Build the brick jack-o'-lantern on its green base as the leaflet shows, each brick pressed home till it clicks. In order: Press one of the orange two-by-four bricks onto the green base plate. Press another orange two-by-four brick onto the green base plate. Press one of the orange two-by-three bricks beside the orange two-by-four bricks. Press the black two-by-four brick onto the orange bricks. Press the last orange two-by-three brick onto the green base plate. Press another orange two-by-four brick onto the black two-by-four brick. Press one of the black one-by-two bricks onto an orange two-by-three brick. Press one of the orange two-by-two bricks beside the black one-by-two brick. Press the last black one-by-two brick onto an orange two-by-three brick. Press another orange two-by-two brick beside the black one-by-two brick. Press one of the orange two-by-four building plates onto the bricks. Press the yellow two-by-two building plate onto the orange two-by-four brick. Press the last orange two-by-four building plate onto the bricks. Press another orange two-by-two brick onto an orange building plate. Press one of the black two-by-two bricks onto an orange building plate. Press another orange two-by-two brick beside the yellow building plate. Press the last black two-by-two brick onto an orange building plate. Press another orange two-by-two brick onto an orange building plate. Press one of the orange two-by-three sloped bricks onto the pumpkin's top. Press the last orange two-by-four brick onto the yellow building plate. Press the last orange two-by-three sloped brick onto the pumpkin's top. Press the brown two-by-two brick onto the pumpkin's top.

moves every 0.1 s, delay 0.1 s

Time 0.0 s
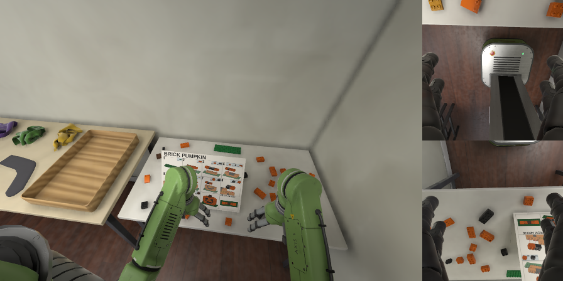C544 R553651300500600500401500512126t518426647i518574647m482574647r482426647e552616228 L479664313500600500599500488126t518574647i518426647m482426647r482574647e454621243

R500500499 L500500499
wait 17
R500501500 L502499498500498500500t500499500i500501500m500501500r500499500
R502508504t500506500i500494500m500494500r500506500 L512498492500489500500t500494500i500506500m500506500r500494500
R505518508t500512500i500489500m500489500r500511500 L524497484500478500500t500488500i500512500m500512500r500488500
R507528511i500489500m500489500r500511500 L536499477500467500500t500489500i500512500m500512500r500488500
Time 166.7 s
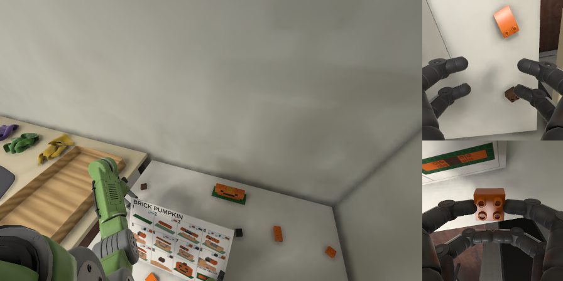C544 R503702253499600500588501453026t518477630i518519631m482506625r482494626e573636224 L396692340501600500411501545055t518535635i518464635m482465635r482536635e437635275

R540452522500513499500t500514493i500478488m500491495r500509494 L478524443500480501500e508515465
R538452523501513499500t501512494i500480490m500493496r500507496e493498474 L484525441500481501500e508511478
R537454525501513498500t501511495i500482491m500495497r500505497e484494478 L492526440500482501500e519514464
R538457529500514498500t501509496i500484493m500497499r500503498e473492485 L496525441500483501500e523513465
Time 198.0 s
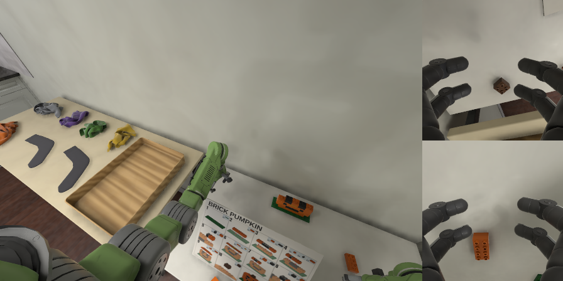C544 R640706260499600501404499528055t518465636i518536635m482535635r482465635e567645237 L506691366501600500422501437055t519536635i518465636m482465635r482536635e475630294

R538503451 L482505488500544501500
R538506451 L482505488500543501500
R537508453 L482505488500543501500
R532509460499501499500 L483506487500544500500
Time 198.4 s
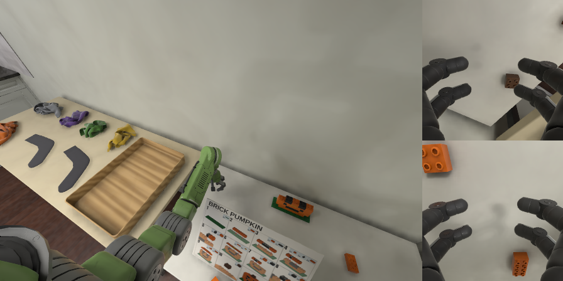C544 R657708240499600500404499528055t518465636i518536635m482535635r482465635e581642234 L499693361501600500400501497055t519536635i518465636m482465635r482536635e471635288

R524508469 L483506487500544500500
R512504483 L481506488500543500500
L481506489500544500500
L482507488500544500500
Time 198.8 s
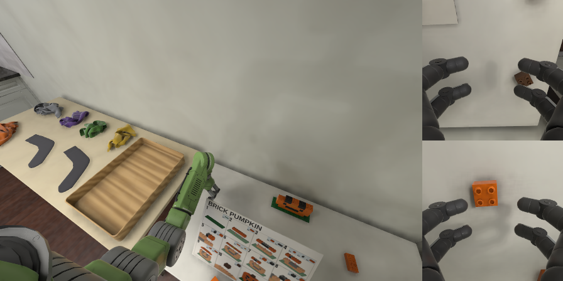C544 R668712228499600500404499529055t518465636i518536635m482535635r482465635e591638231 L492696356501600500418501557055t519536635i518465636m482465635r482536635e466638283

R499499500500500499500 L482507488500544501500
L482507488500543501500
L482508488500543500500
L483508488500543500500
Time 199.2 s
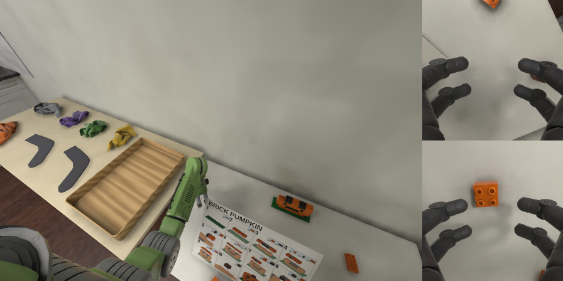C544 R668712227500600500404500529055t518465636i518536635m482535635r482465635e592638230 L485699351500600500469500595055t519536635i518465636m482465635r482536635e463641277

L482508487500544500500
L482508488500544500500
L482509488500544500500
L482509488500544500500
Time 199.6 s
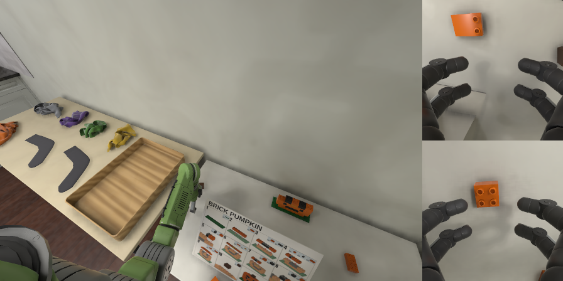C544 R668712227500600500404500529055t518465636i518536635m482535635r482465635e591638231 L477702346501600500532500595055t519536635i518465636m482465635r482536635e460643271

L482510487500543500500
L482510488501543500500
L482510488501544500500
L482511487500544500500
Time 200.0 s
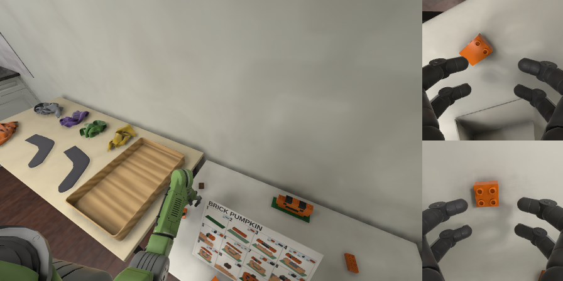C544 R668712227500600500404500529055t518465636i518536635m482535635r482465635e592638231 L470707341500600500583500556055t519536635i518465636m482465635r482536635e457645265

L483511488500542500500
L485510490500536500500
L488508492500528500500
L493505495500516500500
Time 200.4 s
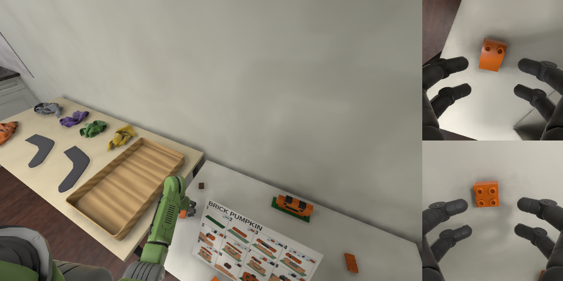C544 R668712228500600500404500529055t518465636i518536635m482535635r482465635e592638231 L464711336501600500600499500055t519536635i518465636m482465635r482536635e455645260

hold
L499500499500501500500
hold
hold
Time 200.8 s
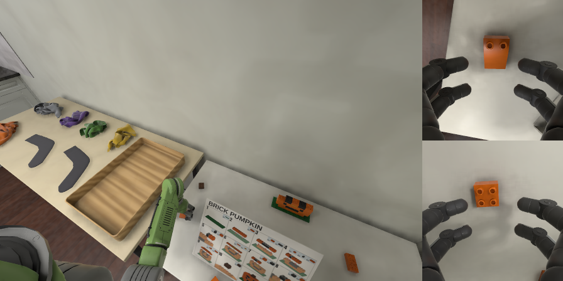C544 R668712228500600500404500529055t518465636i518536635m482535635r482465635e592638231 L462713335500600500599499485055t519536635i518465636m482465635r482536635e455646259

hold
hold
R500499499 L500500500
L501500500
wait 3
R501513498500498500500t500506495i500494496m500495495r500505496
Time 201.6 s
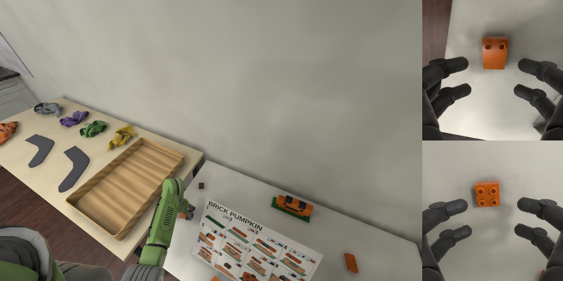C544 R668712227500600500404500529055t518465636i518536635m482535635r482465635e592638231 L462713335500600500599500485055t519536635i518465636m482465635r482536635e455646259

R503525497500497500500t500511495i500488496m500489495r500511496
R502522497t500511496i500488496m500489496r500511496
R501510499500499500500i500491499m500490499r500509499
Ri500490499m500489499r500510499
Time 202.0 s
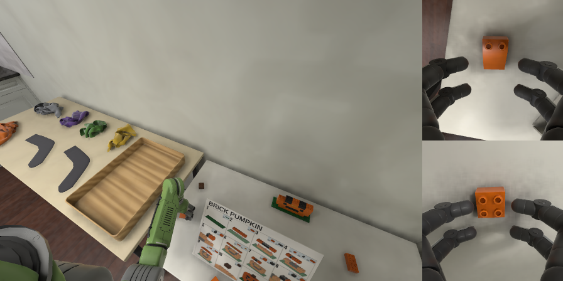C544 R670719227500600500404500526037t518474631i518526631m482527631r482474631e595637230 L462713335500600500599499485055t519536635i518465636m482465635r482536635e455646259

R499499499t500503500i500495500m500495500r500505500
Rt500501500i500500499m500495500r500505500
R499498499t500500499i500499499
R499493500t500504497i500490495m500492496r500508496
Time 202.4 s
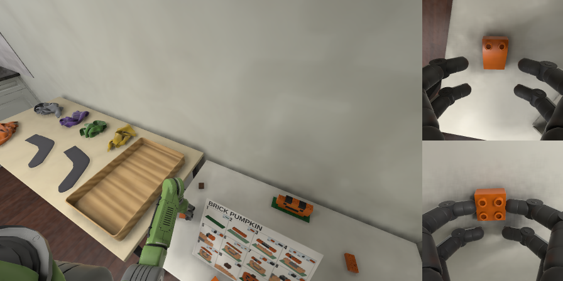C544 R670720227500600500403500526029t518476631i518521631m482519631r482481631e595637230 L462713335501600500599499485055t519536635i518465636m482465635r482536635e455646259

R497486504500499500500t500510495i500481491m500485492r500515492
R485475524501493500500t500514493i500477487m500481488r500519488
R470467545500486500500i500479489m500487492r500513492
R464467554500483500500t500517492i500477488m500490495r500510495
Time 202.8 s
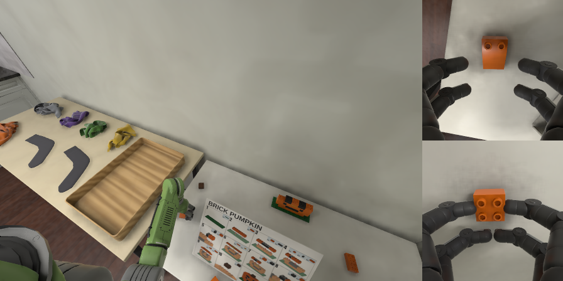C544 R667714231500600500402500522026t518477630i518519630m482506625r482493625e591639232 L462713336500600500599500485055t519536635i518465636m482465635r482536635e455646259

R466472553500484501500
R468477551501484501500
R469480550501484501500
R468482551500484501500t501514493i500478489m500492496r500508496
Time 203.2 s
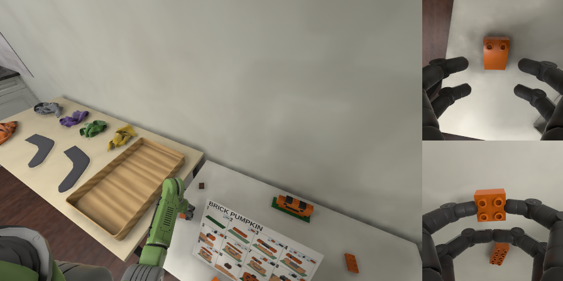C544 R654702253501600500400501498026t517478631i518519631m482506626r482493626e578642237 L463713335500600500599499485055t519536635i518465636m482465635r482536635e456645259

R467482552500484501500t501513494i500480490m500494497r500506497
R466484552501484501500t501512495i500481491m500495498
R466485552501484501500t501511495i500482491m500496498r500504498
R466486553501484501500t500510496i500484493m500498499r500503499
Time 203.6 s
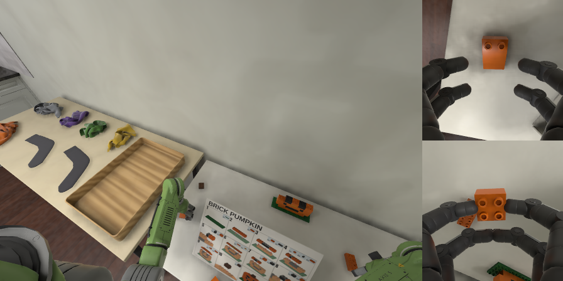C544 R639695275501600499403501475026t518478631i518519631m482506626r482493626e570642241 L462713335500600500599500485055t519536635i518465636m482465635r482536635e455646259

R467488553501484501500t500509496i500485494m500499500r500501500
R467490553501484501500t500508496i500486494
R466491553501484501500i500487494m500501500r500499500
R466493553501483501500t500507496m500501500r500499500
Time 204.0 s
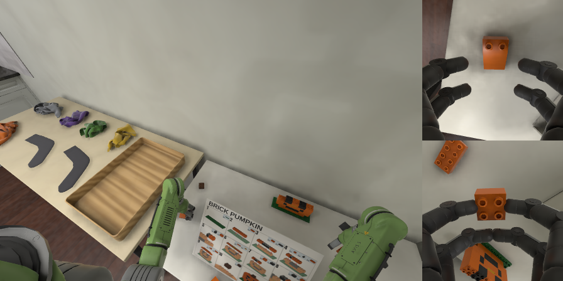C544 R626689297501600500412501453026t519478631i518520632m482506627r482493627e568640247 L463713335500600500599500485055t519536635i518465636m482465635r482536635e455646259

R466494554501483501500t500507497i500488495
R466496554500483501500
R465497554501484500500t500508496i500487494
R465500554501484500500m500499500r500501500
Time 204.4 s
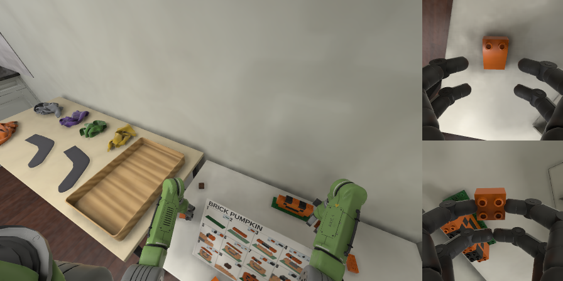C544 R611687320500600499425500433026t519477631i518519632m482508627r482492627e569638257 L462713335500600500599500485055t519536635i518465636m482465635r482536635e455646258

R466502554501483500500
R466505554501483501500
R467509551501484501500
R473513542501487500500
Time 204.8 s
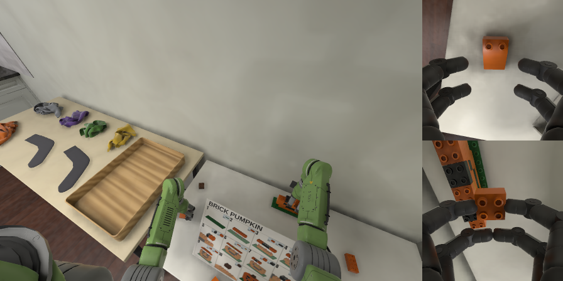C544 R597689342500600499443499418026t519477631i518519632m482507627r482493627e568633271 L463713335500600500599500485055t519536635i518465636m482465635r482536635e455646258

R480516531502491500500
R488512516502495500500
R495506505
R499502500
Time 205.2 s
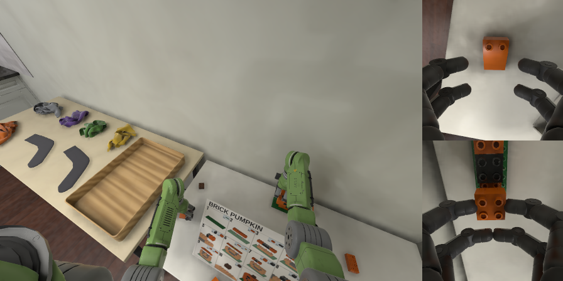C544 R588694355500600499456499410026t519477631i518519632m482507627r482493627e567629281 L463713335501600500599499485055t519536635i518465636m482465635r482536635e456645257

hold
hold
R500500499
hold
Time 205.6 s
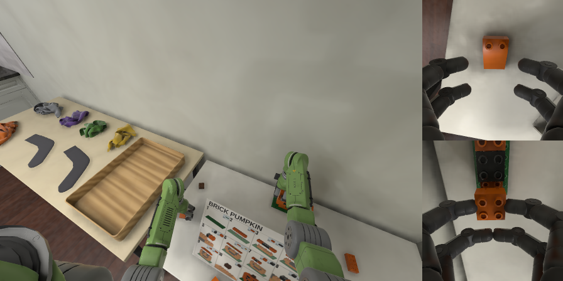C544 R588695356500600500456500410026t519477631i518519632m482507627r482493627e567629282 L462713335501600500599499485055t519536635i518465636m482465635r482536635e455646258

hold
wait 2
R501499499
hold
R500499499
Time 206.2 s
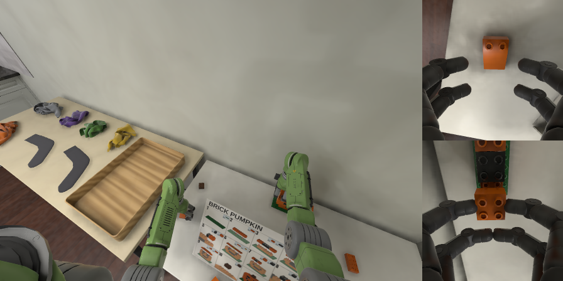C544 R588695356500600500456500410026t519477631i518519632m482507627r482493627e567629282 L462713335501600500599499485055t519536635i518465636m482465635r482536635e455646258

hold
R500502498
R501508497
R502512496
R501511497
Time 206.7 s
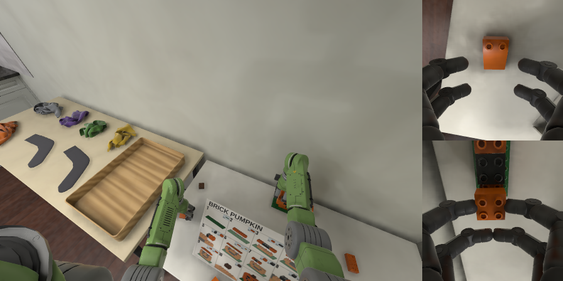C544 R589697356500600500456500410026t519477631i518519632m482507627r482493627e567630281 L463713335501600500599499485055t519536635i518465636m482465635r482536635e456646258

R501508498
R501505499t499507497i501487494
R500506498i501487494
R499510497i501487494
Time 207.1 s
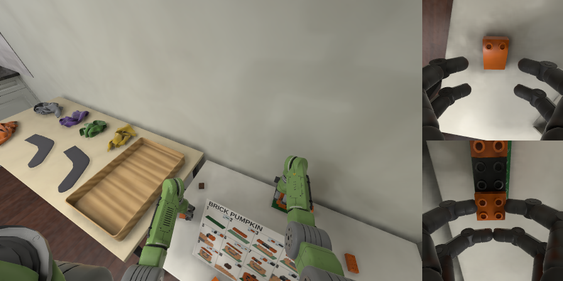C544 R589701355500600500456500410026t519477631i518519632m482507627r482493627e567630281 L462713335501600500599499485055t519536635i518465636m482465635r482536635e455646258

R499510497i501487494
R499509497t501509497i501486494m500499499r500501499
Rt501510497i501485494m500497498r500503498
Rt500511496i501484493m500495497r500505497
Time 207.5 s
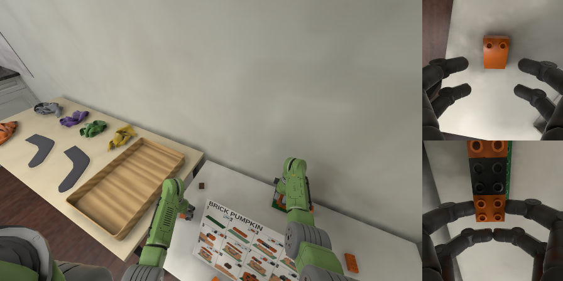C544 R590703356501600501456501410026t518477630i518519630m482507627r482493627e567630282 L463713335501600500599499485055t519536635i518465636m482465635r482536635e456646259

Rt500512496i501483493
R499504498t500506498i501491497m500498499r500502499
R499501498t501500500i500499500m500501500r500499500
R499500498500500500500t500499500i500501500m500502500
Rt500498500i500501500m500502500r500498500
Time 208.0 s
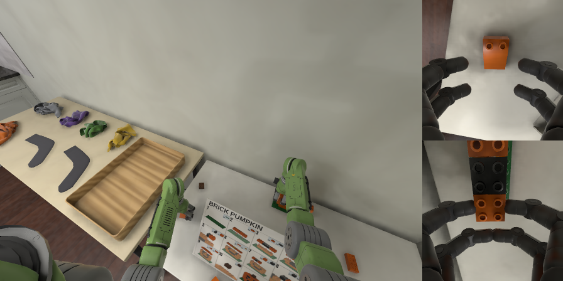C544 R589703355501600500456501410027t519476630i518519630m482506626r482493626e567630282 L463713335501600500599499485055t519536635i518465636m482465635r482536635e456646259

R499499498t500498500i500502500m500503500r500497500
Rt500497500i500502500m500503500r500496500
R500492499t500493500i500509500m500514502r500485502
R500481499i500508500m500516503r500484503
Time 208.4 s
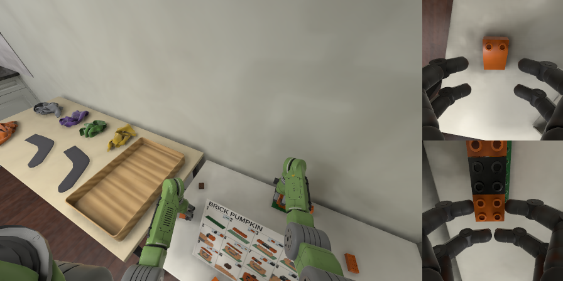C544 R589703355501600500456501410032t519473630i518521630m482509626r482490626e567631281 L462713335501600500599499485055t519536635i518465636m482465635r482536635e455645258

R487473501500496500500t500498500i500505500m500515503r500486503
R466472505500488500500t500502501m500509502r500492502
R449474506500482500500t500504500
R443474506500479501500m500502501r500498501
